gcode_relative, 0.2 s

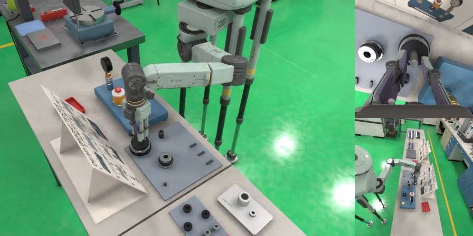R 702 145 96, 0 0 -100, 10 -99 0, 27. Base. Camera 1191 740 908, -55 -46 -70, -66 75 2

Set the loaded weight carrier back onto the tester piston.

G91 G1 X0.0 Y0.0 Z-5.1
